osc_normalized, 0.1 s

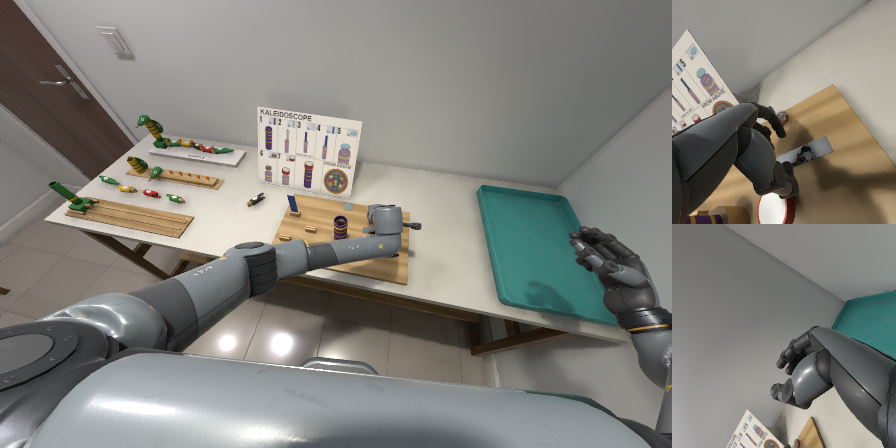R 399 -454 332, 69 71 14, 72 -68 -14, 24, tips 17 27 123, 25 67 124, 6 67 124, -13 40 67. L 598 -103 51, 3 -1 -100, -99 -11 -3, 22, tips 17 -19 107, 26 -73 109, 6 -44 75, -13 -40 66. Base. Head 5 54. Camera 123 6 707, 58 5 -81, 9 -100 0

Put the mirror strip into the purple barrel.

[0.000, 0.000, 0.000, 0.000, 0.000, 0.000, 0.50, 0.000, 0.000, 0.000, 0.000, 0.000, 0.000, 0.000, 0.000, 0.000, 0.000, 0.000, 0.000, 0.000, 0.005, -0.021, 0.000, 0.000, 0.000, 0.53, 0.000, 0.000, 0.000, 0.000, 0.000, 0.000, 0.000, 0.000, 0.000, 0.000, 0.000, 0.000, 0.000, 0.000, 0.000, 0.000, 0.000]
